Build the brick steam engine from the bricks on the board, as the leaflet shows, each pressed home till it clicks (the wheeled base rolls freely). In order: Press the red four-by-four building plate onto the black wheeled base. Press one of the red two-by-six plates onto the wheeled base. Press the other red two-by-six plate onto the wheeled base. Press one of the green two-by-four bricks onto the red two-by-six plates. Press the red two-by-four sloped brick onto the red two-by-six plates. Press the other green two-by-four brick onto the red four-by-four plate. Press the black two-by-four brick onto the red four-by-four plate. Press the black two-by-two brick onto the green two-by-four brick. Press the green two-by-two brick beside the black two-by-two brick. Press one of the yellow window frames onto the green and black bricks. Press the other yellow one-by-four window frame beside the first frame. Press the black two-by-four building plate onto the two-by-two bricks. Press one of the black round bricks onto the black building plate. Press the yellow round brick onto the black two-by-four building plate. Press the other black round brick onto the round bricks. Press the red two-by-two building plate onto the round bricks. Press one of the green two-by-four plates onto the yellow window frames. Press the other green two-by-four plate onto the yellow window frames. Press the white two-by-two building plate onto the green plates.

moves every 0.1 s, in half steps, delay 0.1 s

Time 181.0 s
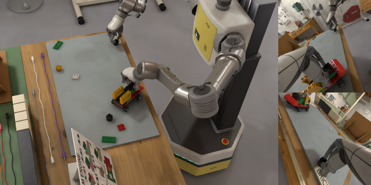C549 R483874667500600500434500425006t517536622i518566624m507549567r489546561e536797762 L505857568500600500569500428014t516471622i518430624m507452572r489455564e573779483

Rt499509497 Lt500494498m500499498r500499497
Rt499509497 L502498499t500494498i500505498
Rt499509497 Lt500495499
Rt499509497 L502504499t500495499m500501500r500501501
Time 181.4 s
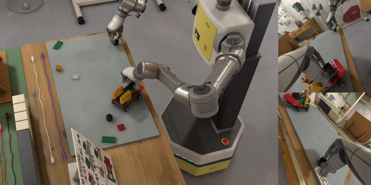C549 R483874667500600500434500425006t517536622i518566624m507549567r489546561e536797762 L505857568500600500569500428014t516471622i518430624m507451570r489454561e573779483

Rt499509497 L502512499t500495499i501504499m500501501
Rt499509497 L503512501t500495498r500501502
Rt499509497 Lt500495498i501503499m500500502
Rt499509497 Lt500494498i500502500
